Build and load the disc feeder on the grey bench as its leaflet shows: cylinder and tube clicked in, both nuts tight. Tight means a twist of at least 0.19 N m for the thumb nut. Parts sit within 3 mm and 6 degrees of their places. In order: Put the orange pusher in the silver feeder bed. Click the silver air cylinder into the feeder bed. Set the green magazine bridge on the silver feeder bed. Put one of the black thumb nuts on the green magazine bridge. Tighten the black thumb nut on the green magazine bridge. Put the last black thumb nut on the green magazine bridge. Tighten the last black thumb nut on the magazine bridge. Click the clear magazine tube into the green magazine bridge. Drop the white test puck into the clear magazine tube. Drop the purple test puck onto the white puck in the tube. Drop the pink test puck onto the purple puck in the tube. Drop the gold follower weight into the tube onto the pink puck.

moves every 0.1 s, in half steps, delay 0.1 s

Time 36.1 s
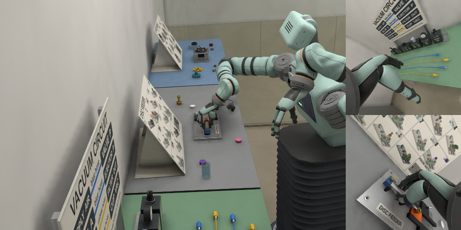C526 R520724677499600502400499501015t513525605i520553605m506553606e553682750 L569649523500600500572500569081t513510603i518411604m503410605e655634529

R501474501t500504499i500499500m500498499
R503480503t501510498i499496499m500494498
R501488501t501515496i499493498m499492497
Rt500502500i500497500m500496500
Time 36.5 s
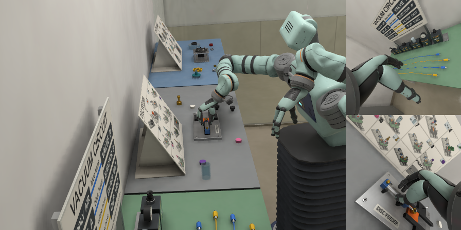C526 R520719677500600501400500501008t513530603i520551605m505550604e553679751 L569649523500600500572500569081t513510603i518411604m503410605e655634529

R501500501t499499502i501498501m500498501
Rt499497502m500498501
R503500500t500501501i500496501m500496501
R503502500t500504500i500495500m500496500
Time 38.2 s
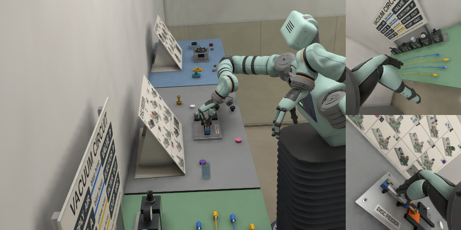C526 R520721677499600501400499501000t513535604i520540605m505541603e553680751 L569649523500600500572500569081t513510603i518411604m503410605e654634529

R506492502t500492500i501512501m500512502
Rt500485500i501516500m500515501
R503496500t500485501i500515500m500515501
R503504500t500490500i500510499
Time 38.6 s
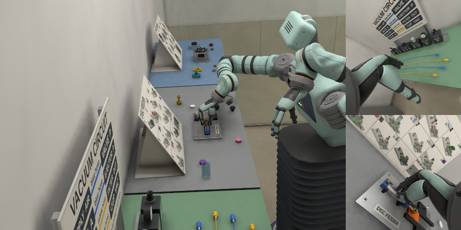C526 R520720677500600500400500501014t513526604i521552606m506553605e553679751 L569649523500600500572500569081t513510603i518411604m503410605e655634529

R501512501t500506500i499494499m500496500
R501514501i500493500m500495500
R501514501t500507500m500494500
R501510501t500506500m500495500
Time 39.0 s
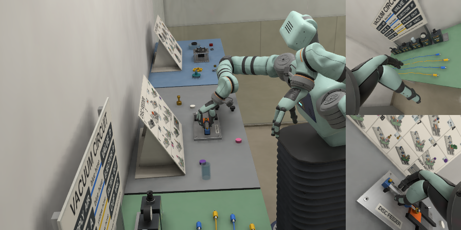C526 R520723677500600500400500501014t513527605i520553606m506554605e553681751 L569649523500600500572500569081t513510603i518411604m503410605e655634529

Rt500502499i500497499m500499499
Rt501506498i499495498m500498499
R501502501t501510497i499493498m499496498
R501498501t501513496i498492498m499495498
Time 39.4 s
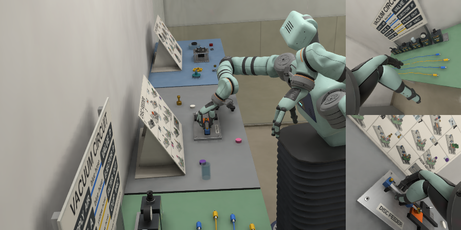C526 R520724677500600500400500501013t513526605i521552606m506553605e553682751 L569649523500600500572500569081t513510603i518411604m503410605e655634529

R503496503
R503496503
R501496501
hold
hold
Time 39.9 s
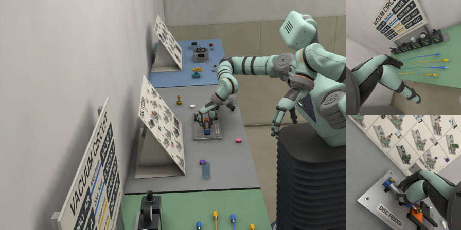C526 R520723677500600500400500501013t512527605i520552606m505552605e553682751 L569649523500600500572500569081t513510603i518411604m503410605e655634529

Rt501506498i500496499m500498499
R501494501t500499500i500499500m500499500
Ri500501500m500501500
Rt500499500i499502500m500502500
Rt500498500i500503500m500503500
Rt500497500i500503500m500503500
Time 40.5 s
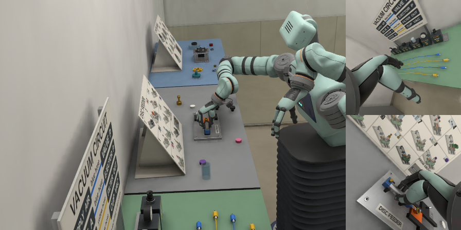C526 R520723677500600500400500501017t512525605i520554606m505554605e553681751 L569649523500600500572500569081t513510603i518411604m503410605e655634529

Rt500493500i500508499m500508500
Ri500506499m500505500
hold
Ri500501500
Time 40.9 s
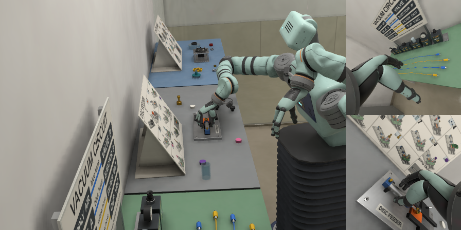C526 R520723677500600500400500501029t512519605i520561605m505560605e553681751 L569649523500600500572500569081t513510603i518411604m503410605e655634529

R503492503
R503482503
R501462501
R500438503500498500500
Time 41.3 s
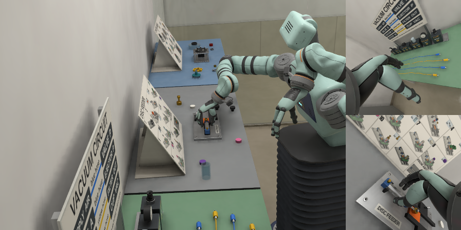C526 R520719677500600500400500501030t512518605i520561605m505560605e553678751 L569649523500600500572500569081t513510603i518411604m503410605e655634529

R491418510500494500500t500496500i500504500m500505500
R475406526500490500500t500490500i500509500m500510500
R456410544500482500500t500487500i500513500m500513500
R437434562500472500500
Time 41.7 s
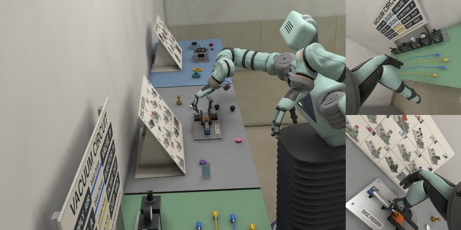C526 R515700682500600500400500493047t512510605i520569606m505569605e556668756 L569649523500600500572500569081t513510603i518411604m503410605e655634529

R425460572500468500500e533514535
R417480579500466500500e526526525
R414494582500464500500e518528519
R417498581500464503500e506528505
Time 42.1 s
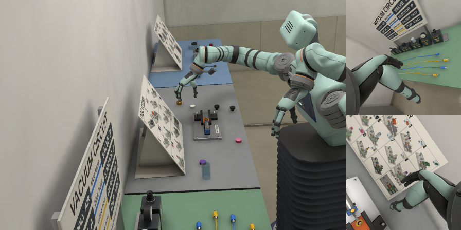C526 R496695699501600500406501467057t512505605i520575605m505574605e562672762 L569649523500600500572500569081t513510603i518411604m503410605e655634529

R416500580500464503500
R416500580501464501500
R417508579501466501500
R419522576503466503500
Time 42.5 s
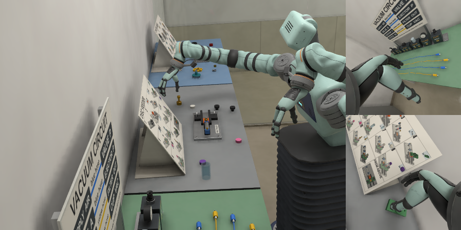C526 R477696716501600499418500443057t512504605i520575605m505574605e558677758 L569649523500600500572500569081t513510603i518411604m503410605e655634529

R430546566503470503500
R448576550501476501500
R465590533501484501500
R484588515503492503500
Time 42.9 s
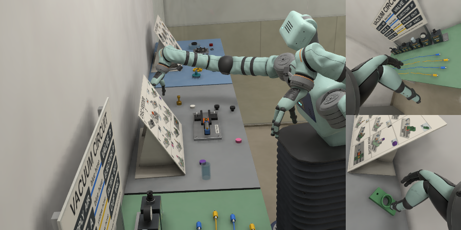C526 R464711728501600498430499429057t512504605i520575605m505574605e550681747 L569649523500600500572500569081t513510603i518411604m503410605e655634529

R497570503
R501546499
R503524497
R504510498
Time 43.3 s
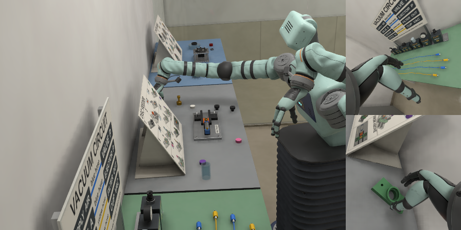C526 R463722729500600500430500428057t512504605i520575605m505574605e550686745 L569649523500600500572500569081t513510603i518411604m503410605e655634529

hold
hold
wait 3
R504494498
hold
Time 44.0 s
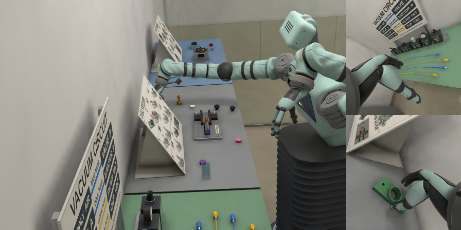C526 R464723729500600500430500428057t512504605i520575605m505574605e550687746 L569649523500600500572500569081t513510603i518411604m503410605e655634529

R503496500
hold
hold
R503504500
R503512500
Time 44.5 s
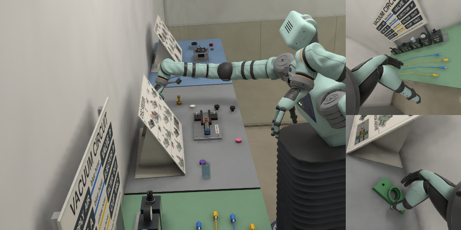C526 R464722729500600500430500428057t512504605i520575605m505574605e550687746 L569649523500600500572500569081t513510603i518411604m503410605e655634529

R503522500
R503528500t500501500i500498500m500497500
R503524500t500503500i500496500m500495500
R504516498i500495500
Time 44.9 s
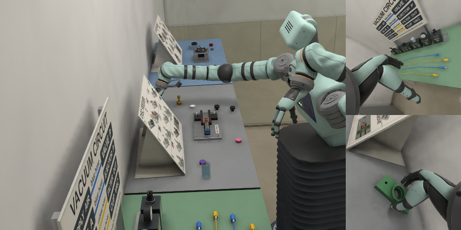C526 R463728728500600500430500428056t512505605i520574605m505573605e551689745 L569649523500600500572500569081t513510603i518411604m503410605e655634529

R504506498500498500500t500503500i500495500m500495500
R503500500t500503500i500495500m500495500
R503498500500500500500t500503500i500495500m500495500
Rt500503500i500495500m500495500
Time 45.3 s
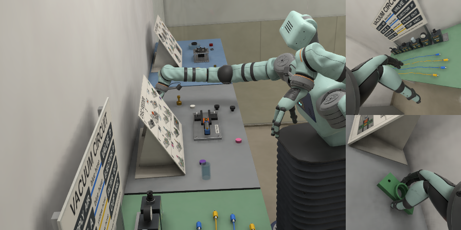C526 R464730728500600500431500428046t512508605i520567605m505567605e550690744 L569649523500600500572500569081t513510603i518411604m503410605e655634529

Rt500504500i500495500m500495500
Rt500504500i500495500m501500500
Rt500502500i500499500m500499500
Rt501508499i500497499m500496499
Rt501515498i499494499m500492498
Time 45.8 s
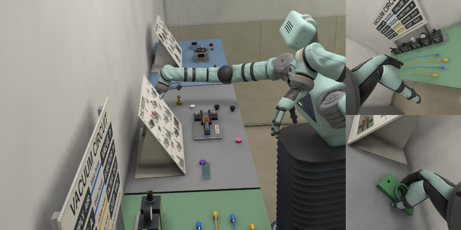C526 R464730728500600500431500428041t512510605i520564606m505564605e550690744 L569649523500600500572500569081t513510603i518411604m503410605e655634529

Rt501517497i499492498
Rt501518497i499490498m500490497
hold
R503494500
R504482501
R508466499500498500500
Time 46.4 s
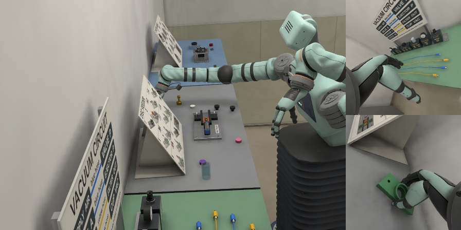C526 R464730728500600500431500428039t513511605i520563605m506563605e550690744 L569649523500600500572500569081t513510603i518411604m503410605e655634529

R526446491500492500500
R549432484500484500500
R581438475500470500500
R606454465499460499500
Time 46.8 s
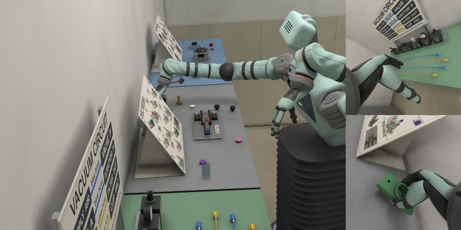C526 R471718726499600501438500422039t513511605i520563605m506563605e557688754 L569649523500600500572500569081t513510603i518411604m503410605e655634529

R618474463499456499500
R622486462498454496500
R624490460498452496500
R621492460498454496500
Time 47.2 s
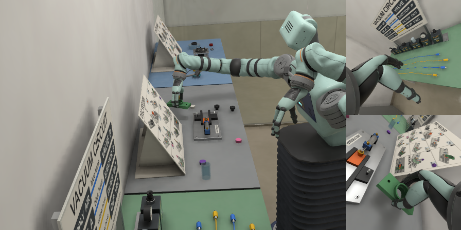C526 R493714719499600501462501407039t513511605i520563605m506563605e566688764 L569649523500600500572500569081t513510603i518411604m503410605e655634529

R610498464498458496500
R594504469498464496500
R565510481497474497500
R536514489497486497500
